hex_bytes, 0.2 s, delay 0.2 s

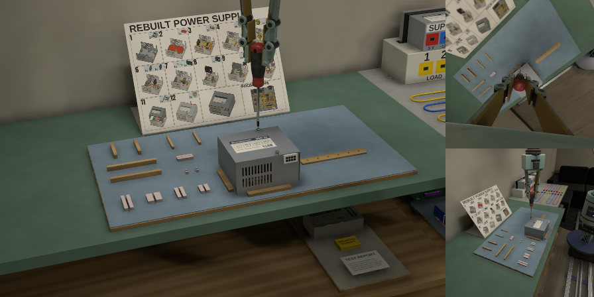R 63 526 1475, -3 100 -2, 86 1 -51, 30. Base. Camera 816, -2 46 89, 100 3 0

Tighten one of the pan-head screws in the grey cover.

8047F77FF7E27F1427E14800800800
